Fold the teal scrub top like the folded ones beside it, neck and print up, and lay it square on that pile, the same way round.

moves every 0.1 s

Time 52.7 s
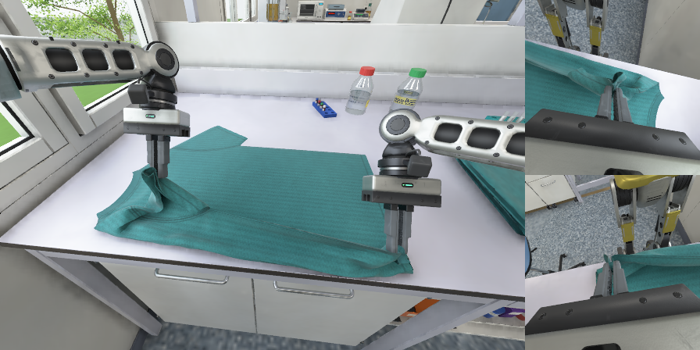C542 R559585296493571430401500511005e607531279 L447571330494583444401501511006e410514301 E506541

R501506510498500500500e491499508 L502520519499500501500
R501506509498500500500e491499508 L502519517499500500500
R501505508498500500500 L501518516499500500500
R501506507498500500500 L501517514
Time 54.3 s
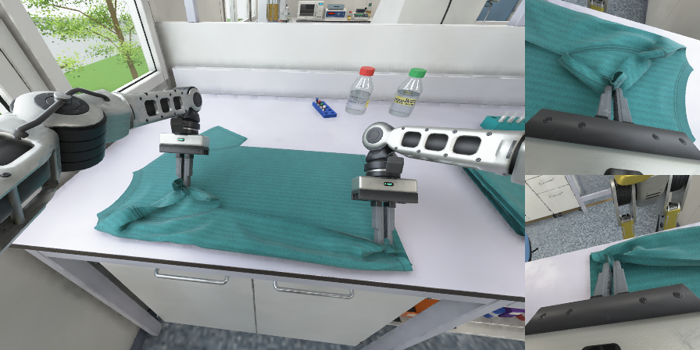C542 R560594305492564423401500511005e597534287 L449593346494579439401501511006e434534311 E506541

hold
hold
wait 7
R500501500 L500501501
R500501500500500500508 L500502501501500500507
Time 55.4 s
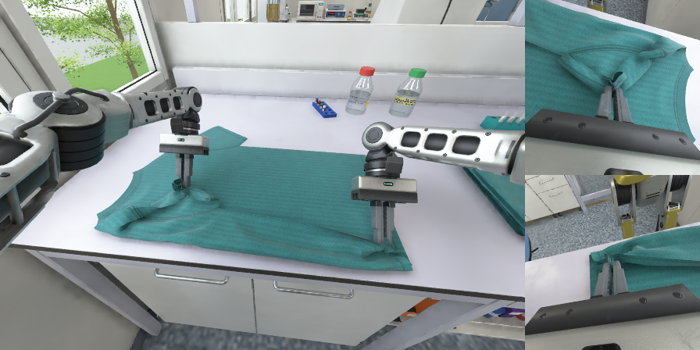C541 R560594305492564423401500511005e597534287 L449593346494579440401501511006e434534311 E506541

R500501501501500500500
R500501501 L500500502502500501500
R501501503502500500500 L500501504503500500500
R501501504503500500504 L500501505505500500504
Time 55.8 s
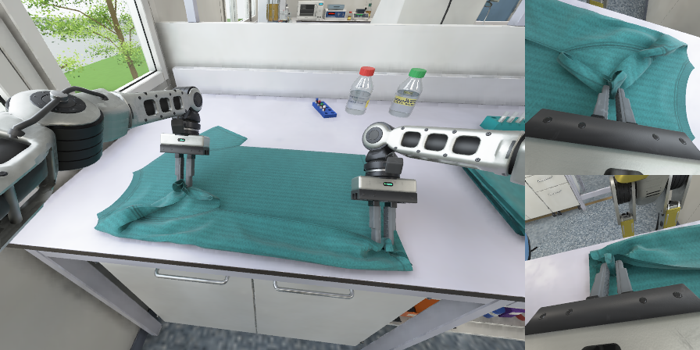C541 R560594305492565425401500511013e597534287 L449594347493581442401500511013e433533311 E506541

R501500506503500499500 L500501507506500499500
R502500507503500499500 L501501509506500499500
R502500509503500500500 L500501510506500499500
R502500509503500500505 L500500511506500500506
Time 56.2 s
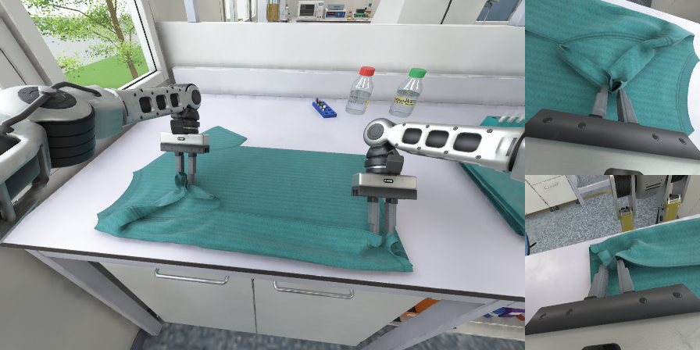C542 R561594308492569428401500511017e596533288 L449595350494586449401500511017e431532311 E506541

R502500509504500499500 L500500512507500499500
R503501510506500499504 L501501513508500499503
R503501511507500500500 L501501514509500499500
R503501511507500500503 L501501515509500499503
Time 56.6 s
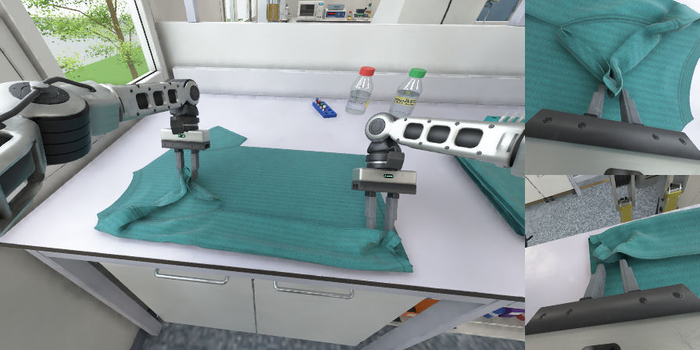C542 R562594313493574433401500511026e596532288 L449595356495591459401500511026e430530311 E506541

R503500512507500499500 L501501515509500499500
R503500512507500499503 L501500515510500499504e496492500
R502500512508500499500 L501500515510500499500
R503500512508500499503 L501499514509500499500
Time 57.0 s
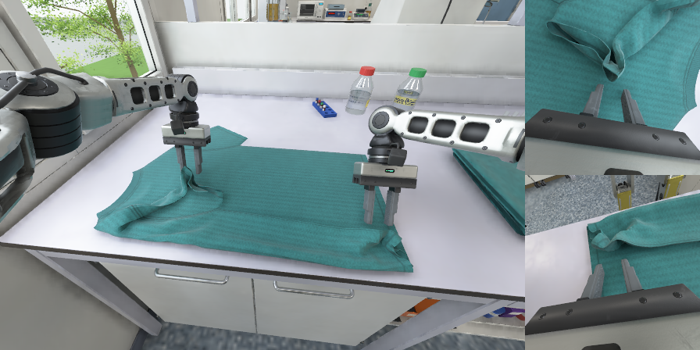C542 R563594318494581442401500511032e597531287 L450595362497596473401500511033e429527310 E506541

R503499513507500499500e500492499 L501499513509500499500
R502499513508500499500 L501498511509500499504
R502497513509500499500 L501497509509500499500
R502495512510500499503 L500494508508500499500
